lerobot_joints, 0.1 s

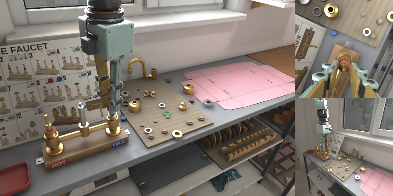R joints -37 46 110 0 24 112, 614 443 925, 0 0 -100, -97 -26 0, 28. Torso joints 231. Camera 109 617 1303, 71 -42 -56, -48 -87 5
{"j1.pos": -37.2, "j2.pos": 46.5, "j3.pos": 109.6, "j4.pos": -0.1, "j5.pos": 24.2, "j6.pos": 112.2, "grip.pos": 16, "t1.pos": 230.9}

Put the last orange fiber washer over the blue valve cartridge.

{"j1.pos": -37.2, "j2.pos": 47.4, "j3.pos": 109.7, "j4.pos": 0.0, "j5.pos": 23.0, "j6.pos": 112.2, "grip.pos": 13, "t1.pos": 230.9}
